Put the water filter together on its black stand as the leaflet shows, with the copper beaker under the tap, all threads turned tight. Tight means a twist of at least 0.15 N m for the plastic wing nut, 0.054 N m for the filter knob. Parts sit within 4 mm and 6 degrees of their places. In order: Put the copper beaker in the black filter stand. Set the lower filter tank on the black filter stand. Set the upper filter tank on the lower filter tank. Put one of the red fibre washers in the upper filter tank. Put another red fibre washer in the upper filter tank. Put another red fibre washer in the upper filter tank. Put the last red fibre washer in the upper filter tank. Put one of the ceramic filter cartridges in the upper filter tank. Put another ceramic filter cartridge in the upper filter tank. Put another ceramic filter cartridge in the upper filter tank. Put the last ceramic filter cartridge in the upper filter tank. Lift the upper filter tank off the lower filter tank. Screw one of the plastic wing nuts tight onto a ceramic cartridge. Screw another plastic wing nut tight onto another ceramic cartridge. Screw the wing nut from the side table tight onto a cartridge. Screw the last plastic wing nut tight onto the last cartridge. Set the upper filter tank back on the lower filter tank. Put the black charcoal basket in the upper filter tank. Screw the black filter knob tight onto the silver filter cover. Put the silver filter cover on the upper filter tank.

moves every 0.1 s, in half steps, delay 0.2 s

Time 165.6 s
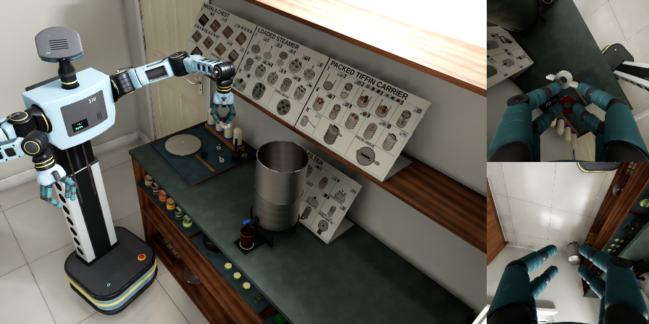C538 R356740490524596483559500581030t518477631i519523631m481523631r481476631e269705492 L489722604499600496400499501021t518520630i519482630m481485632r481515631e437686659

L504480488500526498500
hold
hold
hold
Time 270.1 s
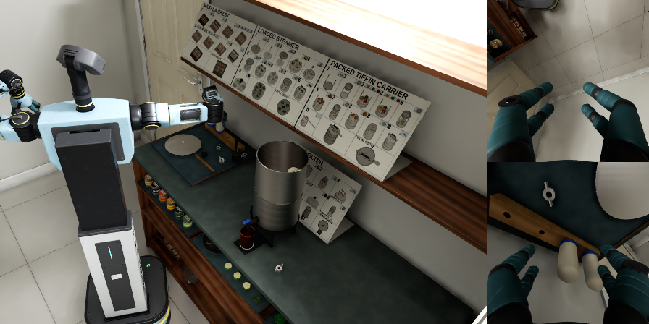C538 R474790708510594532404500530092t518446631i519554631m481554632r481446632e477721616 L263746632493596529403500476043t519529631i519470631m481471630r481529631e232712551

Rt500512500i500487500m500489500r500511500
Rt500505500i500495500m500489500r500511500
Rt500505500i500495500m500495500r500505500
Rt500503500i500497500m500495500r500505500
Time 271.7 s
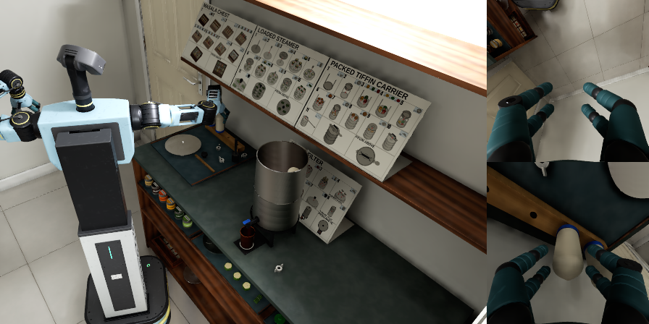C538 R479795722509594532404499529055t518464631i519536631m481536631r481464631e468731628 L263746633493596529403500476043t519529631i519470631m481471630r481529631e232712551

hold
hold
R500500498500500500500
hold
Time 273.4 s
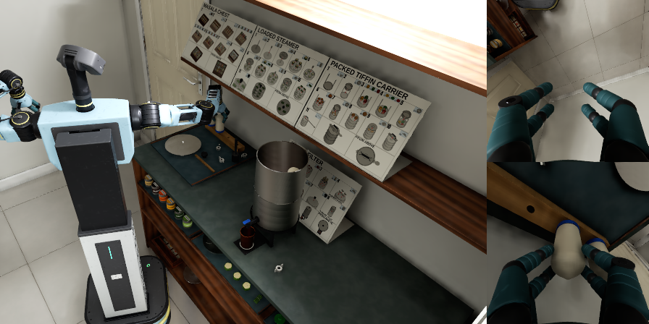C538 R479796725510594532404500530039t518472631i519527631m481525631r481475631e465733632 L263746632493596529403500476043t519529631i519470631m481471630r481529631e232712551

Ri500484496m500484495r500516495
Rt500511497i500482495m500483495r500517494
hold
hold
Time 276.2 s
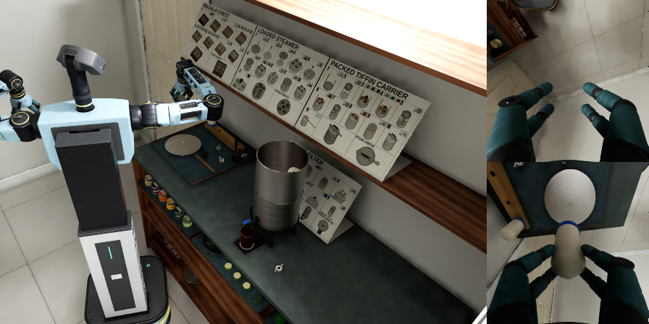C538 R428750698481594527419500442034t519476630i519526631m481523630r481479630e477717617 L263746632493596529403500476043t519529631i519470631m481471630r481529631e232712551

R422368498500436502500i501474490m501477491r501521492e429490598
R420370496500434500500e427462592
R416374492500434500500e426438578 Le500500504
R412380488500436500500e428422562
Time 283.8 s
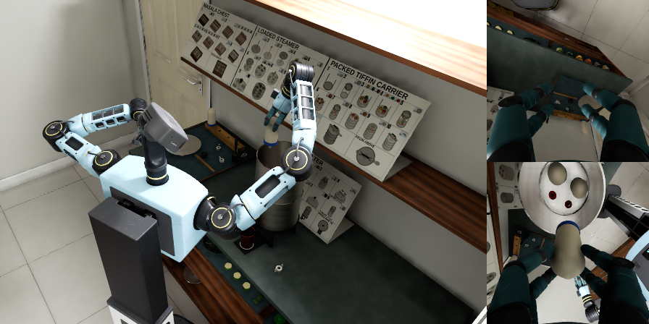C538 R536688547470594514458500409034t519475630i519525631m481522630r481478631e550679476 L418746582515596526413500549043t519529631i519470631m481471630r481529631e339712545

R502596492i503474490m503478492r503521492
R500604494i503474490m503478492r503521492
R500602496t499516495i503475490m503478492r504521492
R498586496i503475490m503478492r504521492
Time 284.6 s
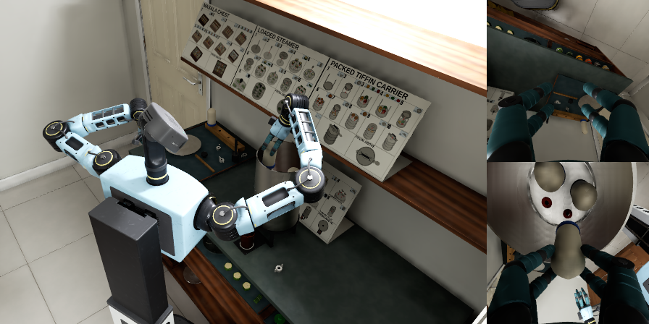C538 R537716546470594514458500409034t519475630i519525631m481522630r481478631e560692467 L418746582515596525413500549043t519529631i519470631m481471630r481529631e339712545

Ri504475490m504478492r504521492
Ri504475490m504478492r504521492
Ri504475490m504478492r504521492
Ri504475490m504478492r504521492
Ri504475490m504478492r504521492
Ri504475490m504478492r504521492
Ri504475490m504478492r504521492
R498496498i504475490m504478492r504521492
Ri504475490m504478492r504521492
Ri504475490m504478492r504521492
Ri504475490m504478492r504521492
Ri504475490m504478492r504521492
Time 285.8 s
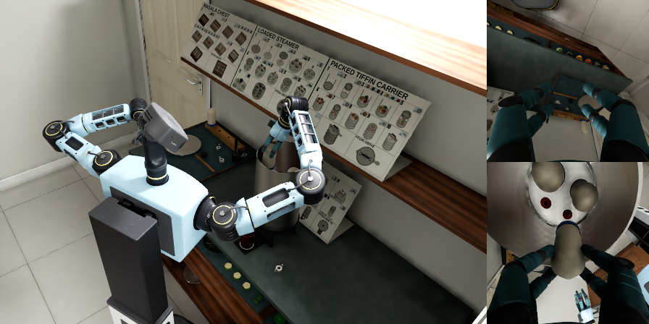C538 R536717546470594514458500409034t519475630i519525631m481522630r481478631e560693467 L418746582515596526413500549043t519529631i519470631m481471630r481529631e339712545

R500500496i504474490m504478492r504521492
R500514498i504474490m504478492r504521492
R500530498i504475490m504478492r504521492
R502556498i504475490m504478492r504521492
R502574498i504475490m504478492r504521492
R502576498i504474490m504478492r504521492e510526488
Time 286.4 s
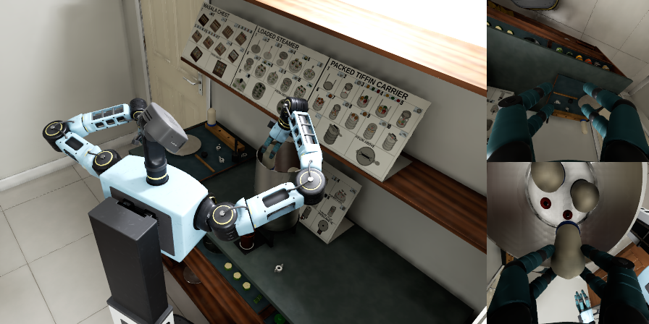C538 R536719546470594514458500409034t519475630i519525631m481522630r481478631e561694467 L418746582515596526413500549043t519529631i519470631m481471630r481529631e339712545

R500566496i504474490m504478492r504521492e508520490
R498546496i504474490m504478492r504521492e504510494
R498530496i504475490m504478492r504521492e502508498
R500516498i504475490m504478492r504521492
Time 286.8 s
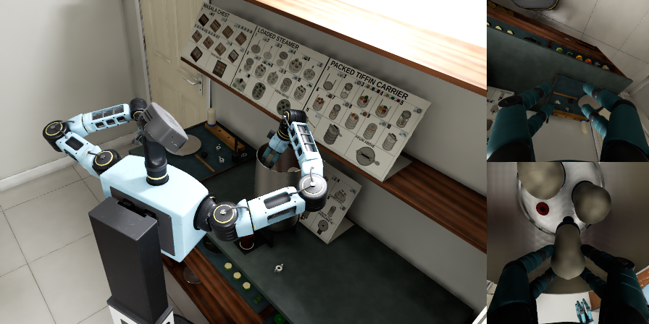C538 R537731546470594514458500409034t519475630i519525631m481522630r481478631e563699465 L418746582515596526413500549043t519529631i519470631m481471630r481529631e339712545

Ri504475490m504478492r504521492
Ri504474490m504478492r504521492
Ri504474490m504478492r504521492
Ri504475490m504478492r504521492
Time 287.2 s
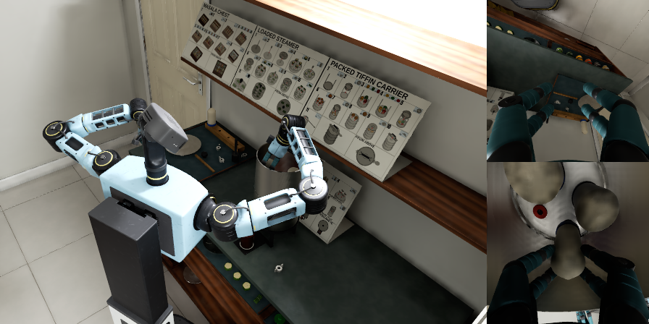C538 R537736546470594514458500409034t519475630i519525631m481522630r481478631e563700464 L418746582515596526413500549043t519529631i519470631m481471630r481529631e339712545

Ri504475490m504478492r504521492
R498498496i504475490m504478492r504521492
R498502496i504474490m504478492r504521492
R498506496i504474490m504478492r504521492
R498510496i504475490m504478492r504521492
R498512496i504475490m504478492r504521492
R498514496i504474490m504478492r504521492
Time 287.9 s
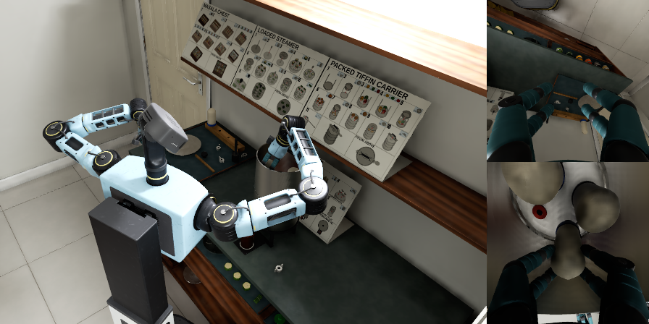C538 R537737546470594514458500409034t519475630i519525631m481522630r481478631e563700464 L418746582515596526413500549043t519529631i519470631m481471630r481529631e339712545

R500514498i504474489m504478492r504521492
R500512498i504474490m504478492r504521492
R500512498i504474490m504478492r504521492
R498512496i504475490m504478492r504521492
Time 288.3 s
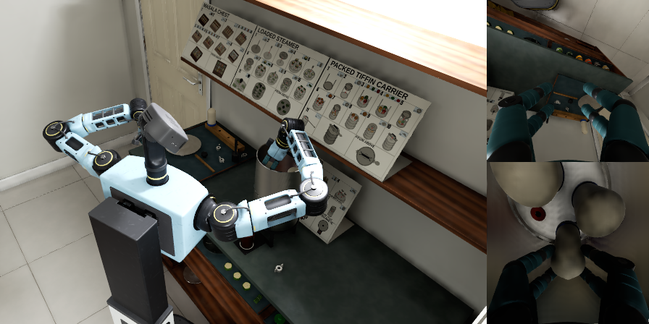C538 R537739546470594514458500409034t519475630i519525631m481522630r481478631e563701463 L418746582515596526413500549043t519529631i519470631m481471630r481529631e339712545

R498512496i504475490m504478492r504521492
R500512496i504474490m504478492r504521492
R500512496i504474490m504478492r504521492
R500512496i504474490m504478492r504521492
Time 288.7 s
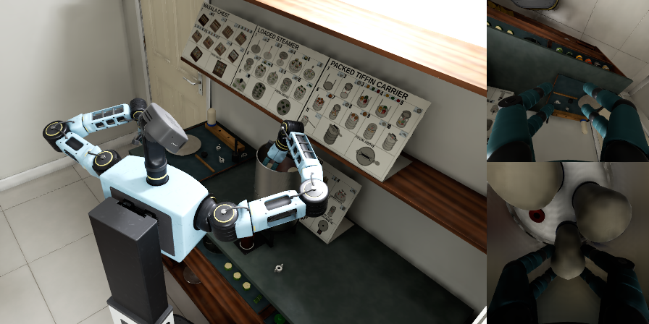C538 R536742546470594514458500409034t519475630i519525631m481522630r481478631e564702463 L418746582515596526413500549043t519529631i519470631m481471630r481529631e339712545

R500510498i504474489m504478492r504521492
R500498498i504474489m504478492r504521492
Ri504475490m504478492r505521492
Ri504475490m504478492r505521492
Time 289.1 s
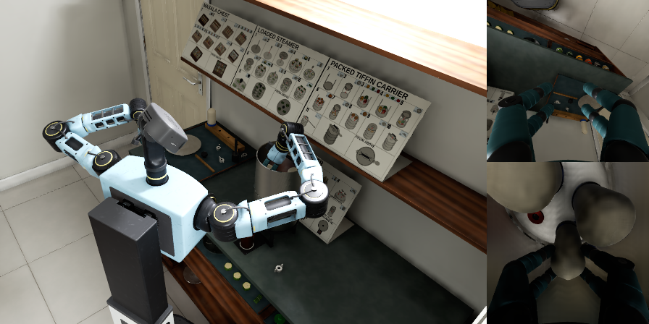C538 R536743546470594515458501409034t519475630i519525630m481522630r481478631e564703463 L418746582515596526413500549043t519529631i519470631m481471630r481529631e339712545

Ri504475490m504478492r505521492
Ri504474490m505478492r505521492
R498498496i504474490m505478492r505521492
Rt499513496i503479492m503482494r503517494
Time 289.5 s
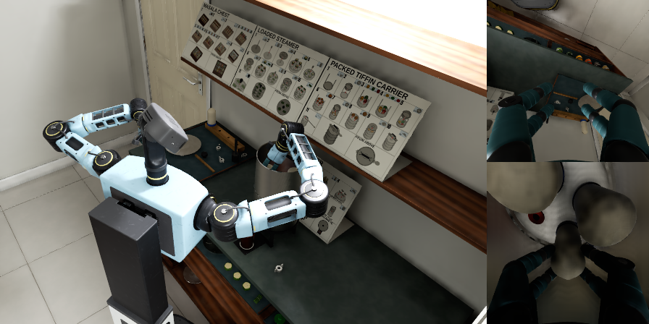C538 R537743546470594514458500409034t519475630i519525630m481522630r481478631e564703463 L418746582515596526413500549043t519529631i519470631m481471630r481529631e339712545

Rt500505499i501492498m501493498r501507498
Rt500499500i500501500m500501500r500499500
Rt500497500i500503500m500503500r500497500
Rt500496500i500504500m500504500r500496500
R500500498
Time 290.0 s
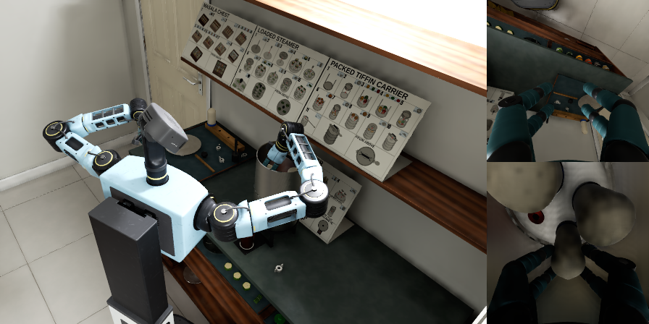C538 R537743546470594514458500409037t519474630i519527631m481524631r481477631e564703463 L418746582515596526413500549043t519529631i519470631m481471630r481529631e339712545

hold
Rt500501500i500499500
Rt500501500
hold
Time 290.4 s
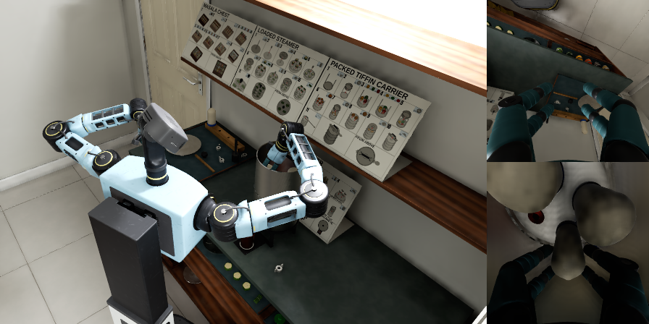C538 R537743546470594514458500409043t519471630i519530630m481527631r481473631e564703463 L418746582515596526413500549043t519529631i519470631m481471630r481529631e339712545

hold
R500492496
R500484496
R500468498
R498450498
R498426498t500499500i500501500m500501500r500497500
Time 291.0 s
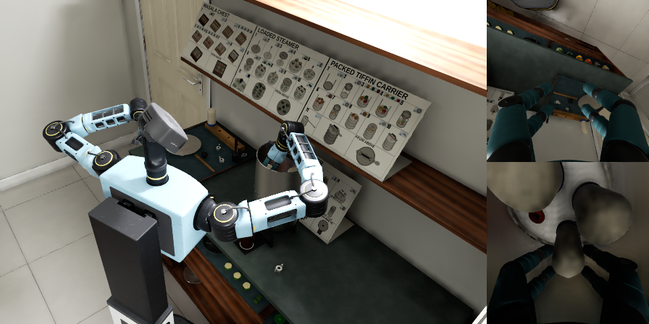C538 R537741546470594514458500409041t519472630i519529631m481528631r481473631e564702463 L418746582515596526413500549043t519529631i519470631m481471630r481529631e339712545

R498406496m500502500
R502392484500506500500
R507388470500514500500
R514402444500526500500r500499500
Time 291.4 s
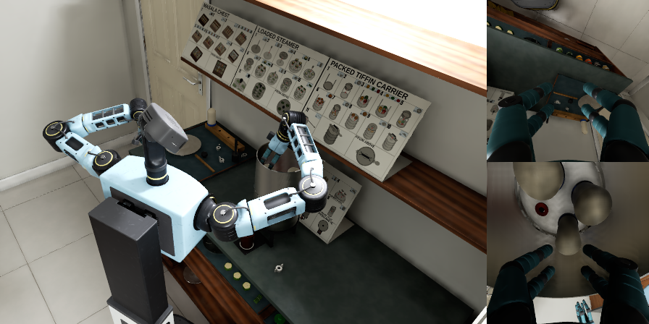C538 R537729546470594515458500409042t519471630i519529631m481529631r481471631e563699464 L418746582515596526413500549043t519529631i519470631m481471630r481529631e339712545

R520422423500536500500
R525446409500542500500
R525462409500544500500
R518476426498536502500
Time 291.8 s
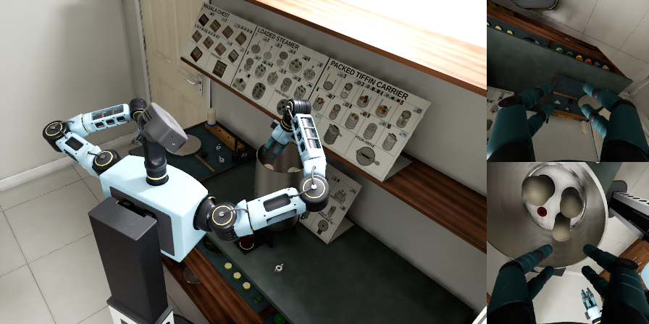C538 R539713537473594519444501417043t519471630i519530631m481529631r481470631e563694459 L418746582515596525413500549043t519529631i519470631m481471630r481529631e339712545

R511486448498524502500
R507494472498514500500
R502498488
hold
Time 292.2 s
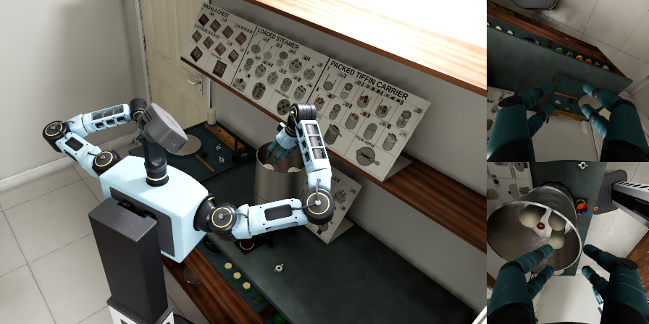C538 R542709526476594524429501430043t519471630i519530631m481529631r481470631e564695447 L418746582515596526413500549043t519529631i519470631m481471630r481529631e339712545

hold
hold
B501502501
B503509504
B507518508
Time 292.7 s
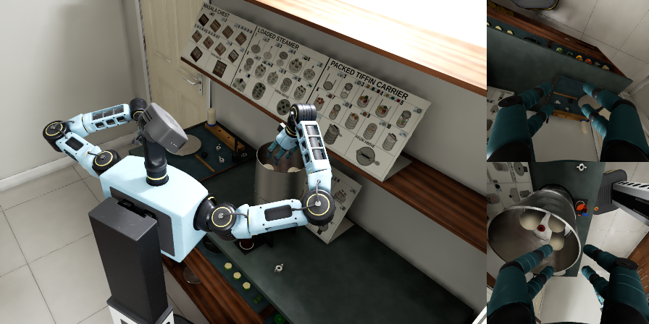C538 R543709525477594524428500431043t519471630i519530631m481529631r481470631e564695446 L418746582515596526413500549043t519529631i519470631m481471630r481529631e339712545

B511529512
B515538516
B518547519
B520554522
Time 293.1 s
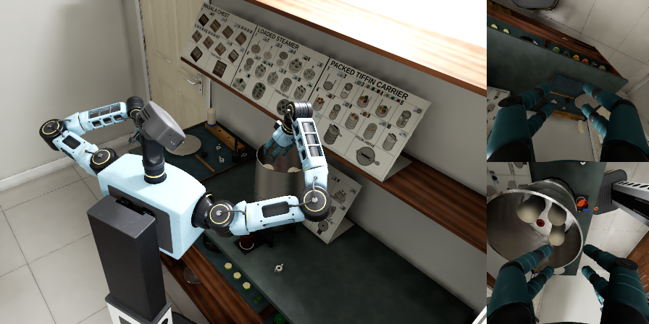C538 R538709531477594524429500430043t519471630i519530631m481529631r481470631e560695454 L412746586514596526412500548043t519529631i519470631m481471630r481529631e333712548

B522559524
B523563526
B524566528
B524567528
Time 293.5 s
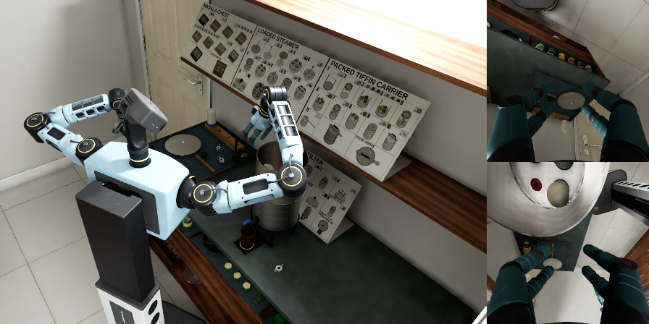C538 R518709556475594522433500425043t519471630i519530631m481529631r481470631e545695479 L389746603512596527409500542043t519529631i519470631m481471630r481529631e313712559

B524566528
B523564527
B522560525
B520554522
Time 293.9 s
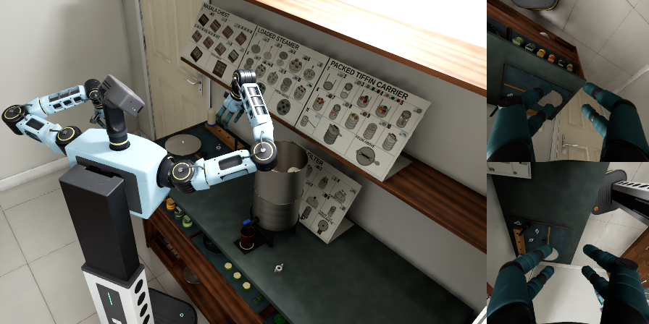C538 R491709584474594520440500420043t519471630i519530631m481529631r481470631e525695509 L359746621510596528406500535043t519529631i519470631m481471630r481529631e287712571

B518548520
B515540517
B512531513
B508521509
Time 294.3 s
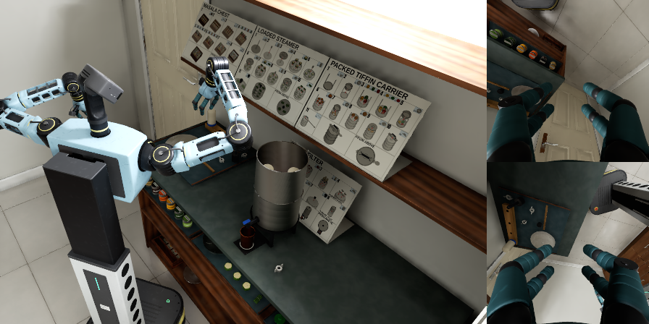C538 R466709606473594518445500416043t519471630i519530631m481529631r481470631e505695533 L332746634509596528404500528043t519529631i519470631m481471630r481529631e264712579

B504511505
B503505502
B508506504
B516513508
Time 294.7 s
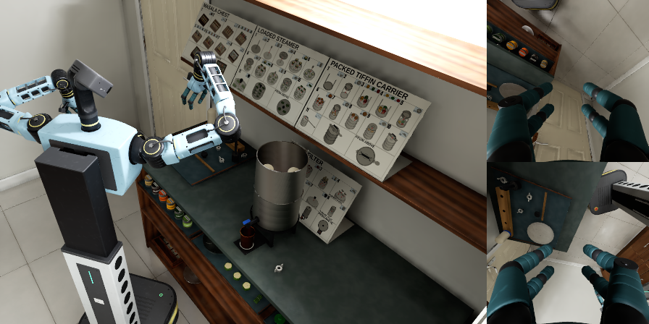C538 R455709615472594518447500415043t519471630i519530631m481529631r481470631e497695543 L320746639508596528403501526043t519529631i519470631m481471630r481529631e254712582

B524522513
B531529516
B538535520
B543540523
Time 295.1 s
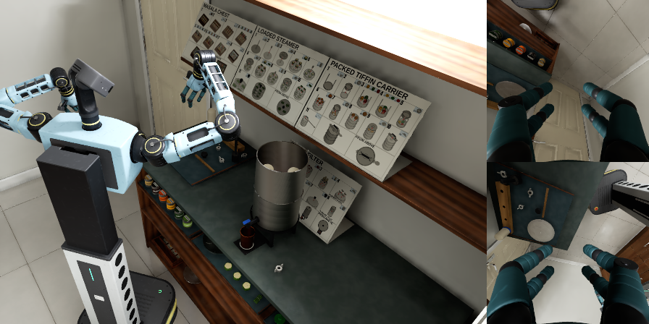C538 R453709621471594518449501414043t519471630i519530631m481529631r481470631e493695553 L317745642507595529403499524043t519529631i519470631m481471630r481529631e250712587

B547544525
B550547526
B551548528
B552549528
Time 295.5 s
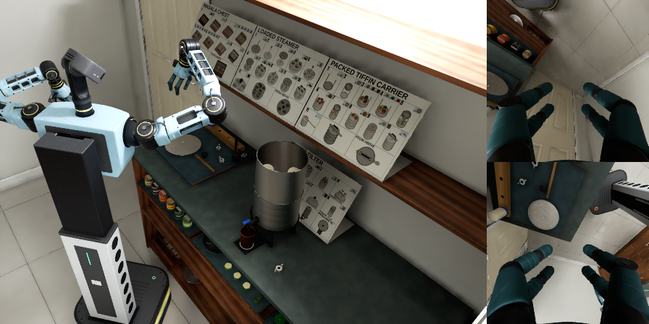C538 R433709649471594515455500411043t519471630i519530631m481529631r481470631e480695581 L297746661505596529402500518043t519529631i519470631m481471630r481529631e235712599

B551548528
B550546527
B546543525
B542539523
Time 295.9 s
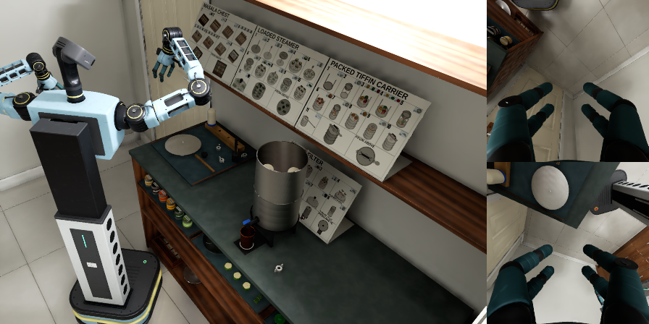C538 R409709679469594513462500408043t519471630i519530631m481529631r481470631e461695615 L272746680503596529400500510043t519529631i519470631m481471630r481529631e216712614

B537534520
B531528516
B523521512
B515514508
